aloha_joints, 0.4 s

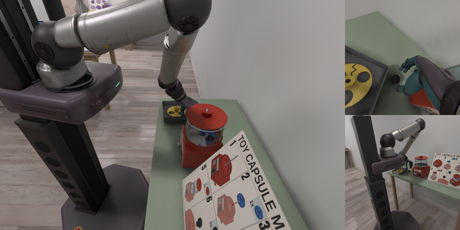R joints -3 73 41 117 40 -57 -47, 413 255 781, 0 0 -100, 98 20 0, 43, tips 15 18 124, 23 76 125, 6 76 125, -10 40 66, -21 39 59. Torso joints 743. Base. Camera 454 -388 1293, -15 77 -61, 98 22 3
[-0.051, 1.273, 0.712, 2.034, 0.705, -1.003, -0.813, 0.45, 0.015, 0.018, 0.124, 0.023, 0.076, 0.125, 0.006, 0.076, 0.125, -0.010, 0.040, 0.066, -0.021, 0.039, 0.059, 0.743, 0.000, 0.000, 0.000]

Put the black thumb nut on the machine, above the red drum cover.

[-0.070, 1.356, 0.668, 1.983, 0.633, -1.012, -0.777, 0.45, 0.015, 0.017, 0.124, 0.023, 0.077, 0.125, 0.006, 0.076, 0.125, -0.010, 0.040, 0.066, -0.021, 0.039, 0.059, 0.743, 0.000, 0.000, 0.000]
